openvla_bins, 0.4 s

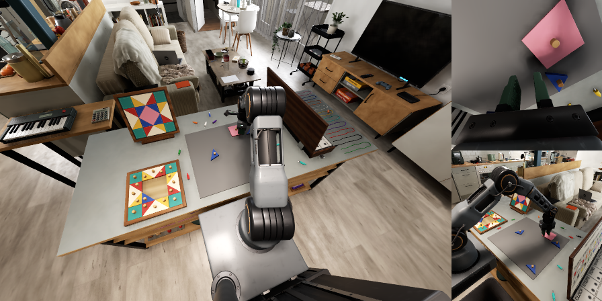R 95 -120 894, -1 59 81, 22 -79 57, 26. Base. Camera 736, 0 -59 -81

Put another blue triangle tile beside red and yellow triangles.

177 106 165 128 133 134 70 128 128 128
